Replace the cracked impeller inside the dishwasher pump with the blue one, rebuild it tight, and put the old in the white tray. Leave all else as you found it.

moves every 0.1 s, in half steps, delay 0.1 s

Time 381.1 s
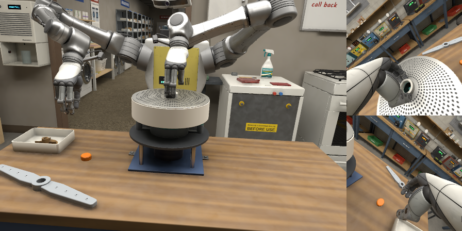C518 R418563456500600500494500400042t514522635i526580636m507580636r489543571e366485544 L499547458500600500506500600036t514477634i525424636m507424636r489453560e590477490

L501516503t502459485
L503528504t502459485
L504534502t502459485
L504536502t502459485
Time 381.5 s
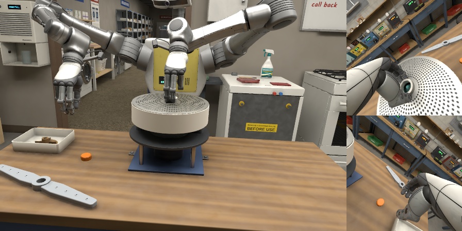C518 R418563456500600500494500400042t514522635i526580636m507580636r489543571e366485544 L499553458500600500506500600036t514477634i525424636m507424636r489453560e589481488

L501536503t502459485
L501536503t502459485
L503530504t502459485e494518490
L504518502t501459485
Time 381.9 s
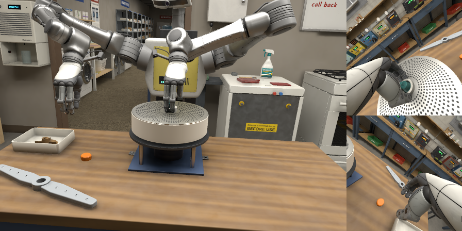C518 R418563456500600500494500400042t514522635i526580636m507580636r489543571e366485544 L499560458500600500506500600036t514477634i525424636m507424636r489453560e588486486

Lt501459485
L503500504t501459485
Lt501459485
Lt501459485
